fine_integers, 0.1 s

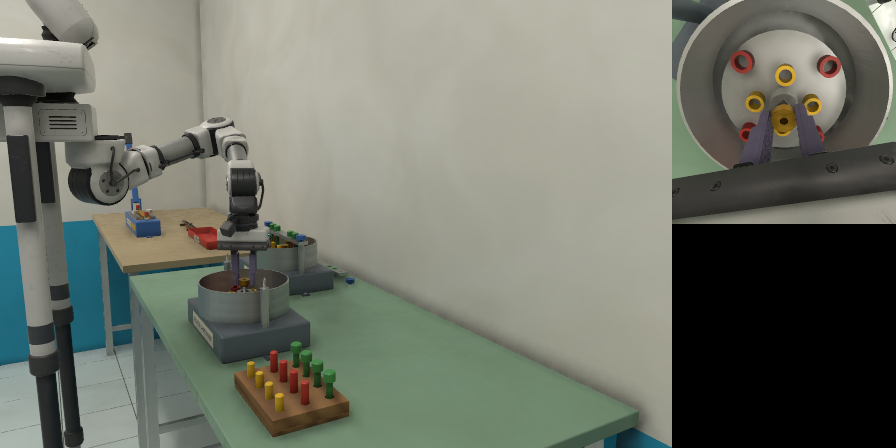R 542 -192 950, -1 -1 -100, -93 36 0, 25. Base. Camera 312 -1386 1290, 35 92 -17, 94 -35 1
54213,-19162,94972,17706,-25857,17,2526,0,0,0

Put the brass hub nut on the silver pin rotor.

54212,-19160,94072,17694,-25864,39,1643,-6,1,-1
